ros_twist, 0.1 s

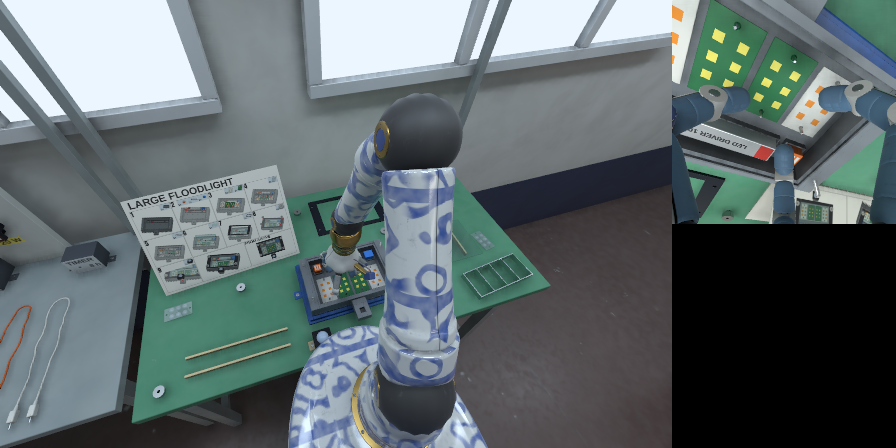R 399 0 873, -1 6 -100, -1 100 6, 59, tips 0 -37 139, 33 19 139, -32 19 139. Base. Camera 14 129 1605, 61 -19 -77, -29 -96 0

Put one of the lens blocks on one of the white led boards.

twist: {linear: {x: -0.001, y: 0.000, z: 0.040}, angular: {x: 0.00, y: 0.00, z: 0.04}}
gripper: {position: 0.059}
thumb: {thumb_x: 0.000, thumb_y: 0.000, thumb_z: 0.000}
index: {index_x: 0.000, index_y: 0.000, index_z: 0.000}
middle: {middle_x: 0.000, middle_y: 0.000, middle_z: 0.000}
cmd_vel: {linear: {x: 0.000, y: 0.000}, angular: {z: 0.00}}
